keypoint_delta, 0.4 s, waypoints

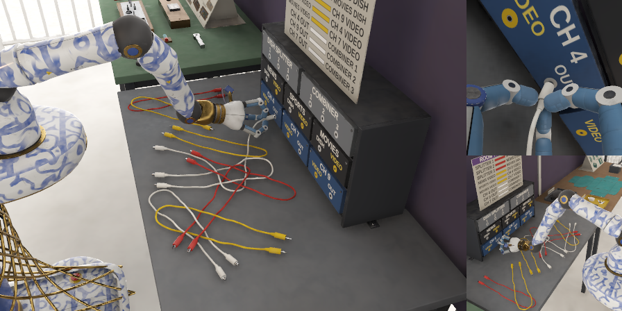R 98 762 1192, 92 28 28, 39 -48 -79, 11, tips 0 -16 131, 8 4 127, -15 7 131. Base. Camera 1628, 0 60 80, 100 1 0

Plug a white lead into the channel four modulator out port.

R497501500498502503502498496t500502501i504502505m501500501 B500500500
